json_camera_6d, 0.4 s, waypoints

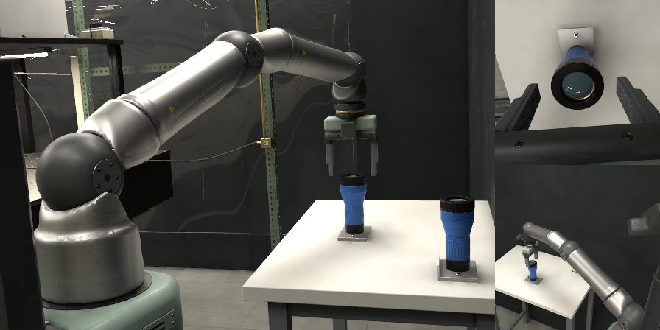R 236 12 1419, 7 98 17, 96 -2 -29, 84. Base. Camera 410, -7 -98 -16
{"arm": {"position": [0.236, 0.012, 1.419], "rotation": [0.279, -0.179, 0.944, 0.958, -0.018, -0.286], "gripper": 0.084}, "base": [0.000, 0.000, 0.000]}

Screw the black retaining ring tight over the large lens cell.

{"arm": {"position": [0.205, -0.032, 1.377], "rotation": [0.277, -0.179, 0.944, 0.958, -0.017, -0.285], "gripper": 0.084}, "base": [0.000, 0.000, 0.000]}
